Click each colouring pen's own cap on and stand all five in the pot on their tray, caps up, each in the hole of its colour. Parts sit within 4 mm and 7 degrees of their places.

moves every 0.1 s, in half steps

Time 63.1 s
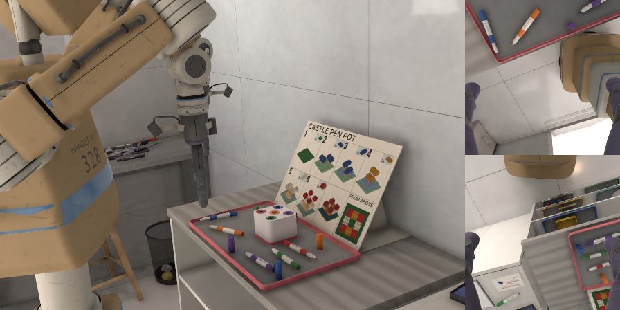C516 R480581487500600500488500599126t500426646i500574647e480498434 L476582584500600500512500401126t500575646i500426647e426489596

R498498497t500501500i500499500 L498496497t500499500i500501500
R508498481500488497500t500512500i500488500e499490488 Lt500488500i500512500
R528498457501470494500e501476464
R545498434500456493500t500511499i500489499e508474444 Lt500489500i500511500
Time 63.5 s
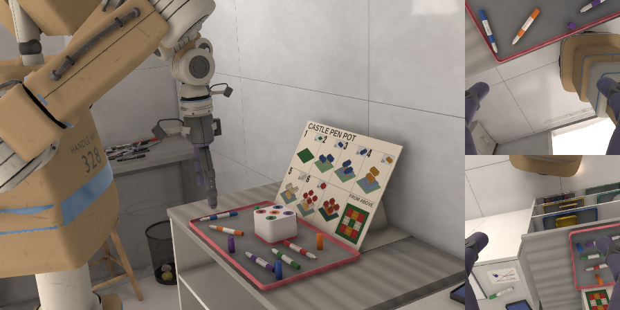C516 R484581481503600500473500596109t500437646i500563647e480496430 L476582584500600500512500401110t500564646i500437647e426489596

R556500418498444491500t500507499i500490499 Lt500493499i500510499
R562500413499438488500t500506500i500489500 Lt500494500i500511500
R563500410496438488500t500505500i500488500 Lt500495500i500511500
R561500412495438486500t500506500i500488500 Lt500494500i500512500
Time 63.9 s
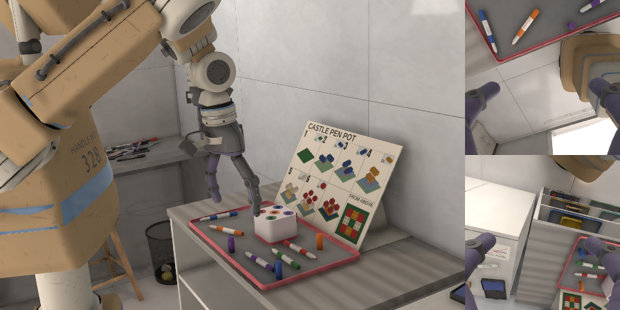C516 R498582463510599502434506575089t500444646i500550647e483492413 L476582584500600500512500401091t500556646i500449647e426489596

R562500413493438488500t500507500i500488500 Lt500493500i500512500
R562498413490438487500t500508500i500488500 Lt500492500i500512500
R561498414490438487500t500508500i500488500 Lt500492500i500512500
R554500422490444487500t500508500i500488500 Lt500492500i500512500
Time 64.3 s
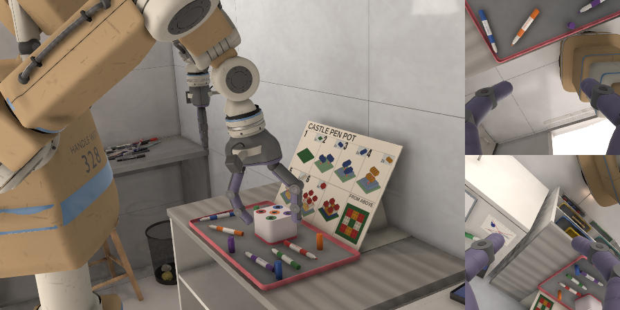C516 R512582445518598503409516538066t500453646i500537647e483492397 L476582584500600500512500401068t500547646i500463647e426489597

R545500434492454489500t500508500i500488500 Lt500492500i500512500
R528498457494472492500t500508500i500488500 Lt500492500i500512500
R510498483498488497500t500511500i500489500 Lt500489500i500512500
Rt500512500i500495500 L497498500t500488500i500505500
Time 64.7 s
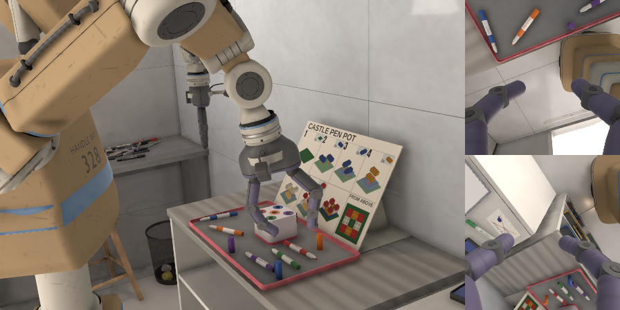C516 R517582438521598503404520520042t500464646i500523647e482492389 L476582584500600500512500401043t500536646i500476647e426489597

Rt500512500i500496500 Lt500488500i500505500
Rt500512500 Lt500488500
Rt500505499i500489497 Lt500494498i500512497
Rt500520492i500468485 Lt500480492i500532485
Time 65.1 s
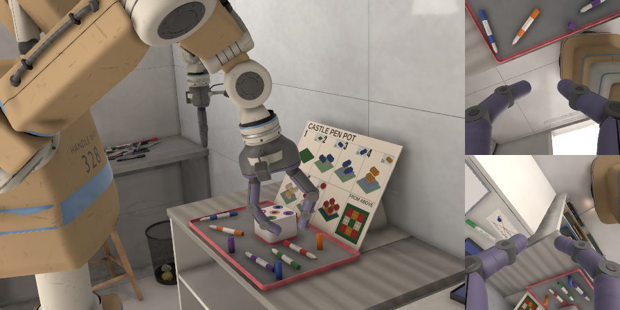C516 R517582438521598503404520520023t500477646i500517645e482492389 L476582584500600500512500401023t500523645i500483646e426489597

R496496495t500507498i500491497 L496494495t500493498i500509497
R495494496t500500502i500509503 L495494494t500501502i500491503
hold
R498498497
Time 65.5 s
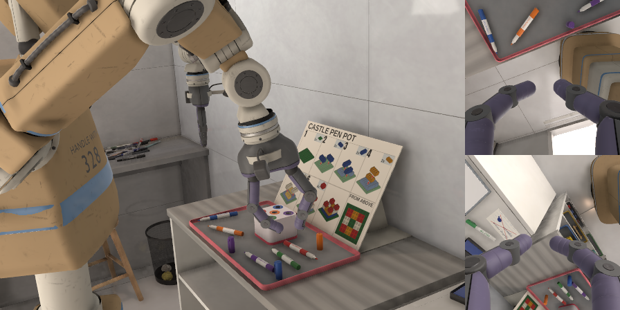C516 R517582438522598503404521520017t500481646i500515645e481492389 L476582584500600500512500401018t500520645i500485645e426489596

hold
Rt500499500
B502505504
Li500499500 B506515512
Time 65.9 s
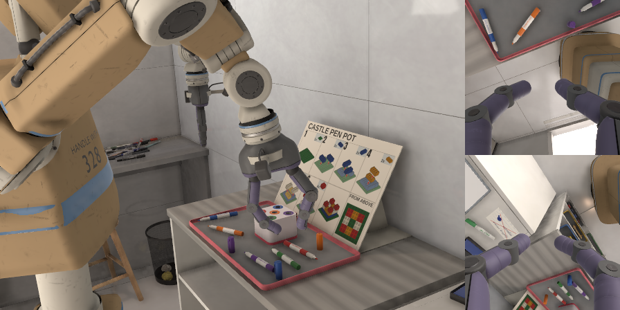C516 R517582439522598504404520520024t500479646i500520646e482492390 L475581585500600500513500401024t500521646i500480646e425489597

L498498504 B510527522
B515538531
B518546537
B520554543
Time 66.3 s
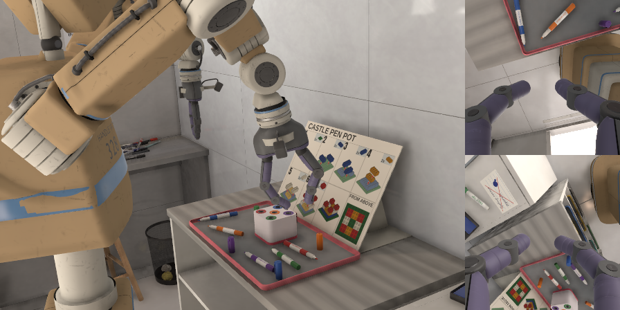C516 R525582469521598505403520510024t500479646i500520646e493492413 L468582610500600500523500403025t500521646i500480646e418489614

B521558547
B522559548
B521557546
B519554543
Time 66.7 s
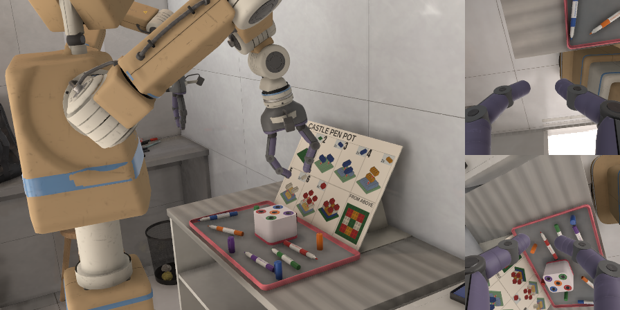C516 R529582512520598508402520496024t500479646i500520646e505492451 L453582644500600500536500407025t500521646i500480646e403489640

B517546537
B514537531
B510526521
B505513510
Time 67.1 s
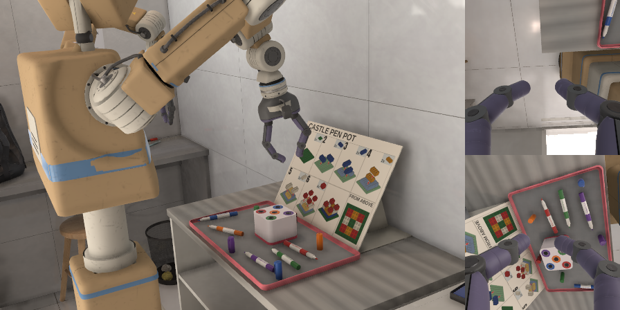C516 R528582536519598509403520488024t500479646i500520646e511492477 L442582662500600500544500410025t500521646i500480646e391489656

hold
hold
hold
hold
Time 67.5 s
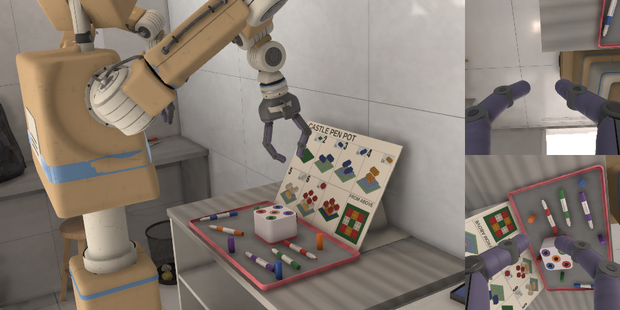C516 R529582535519598510403520488024t500479646i500520646e511492478 L443581661500600500544500410025t500521646i500480646e391489657

hold
hold
hold
hold
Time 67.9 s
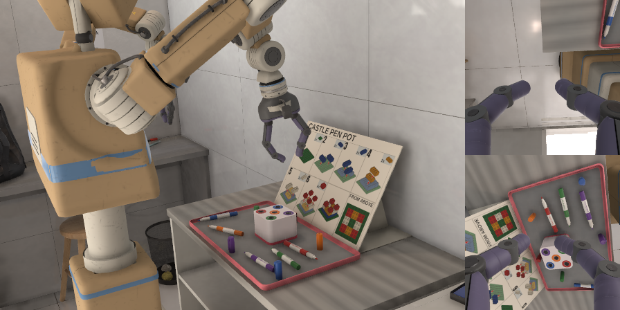C516 R529582536519598510403520488024t500479646i500520646e511492479 L442582661500600500544500410025t500521646i500480646e391489657

hold
hold
E490500
E466499
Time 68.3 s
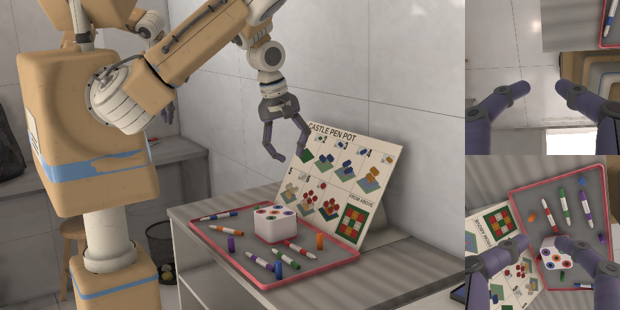C516 R529582536519598510403520488024t500479646i500520646e511492479 L442582661500600500544500410025t500521646i500480646e391489657

E432497
E399496
E379496
E374496
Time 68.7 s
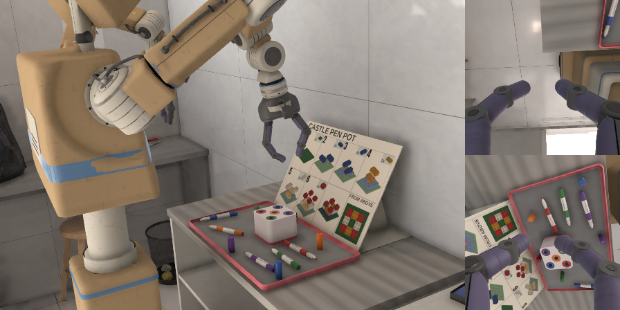C516 R529582536519598510403520488024t500479646i500520646e511492479 L442582661500600500544500410025t500521646i500480646e391489657

E387496
E416497
hold
hold
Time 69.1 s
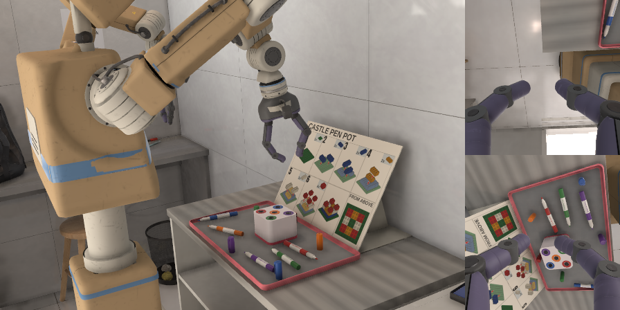C516 R529582536519598510403520488024t500479646i500520646e511492479 L442582661500600500544500410025t500521646i500480646e391489657

hold
hold
hold
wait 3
L499498497499496497500
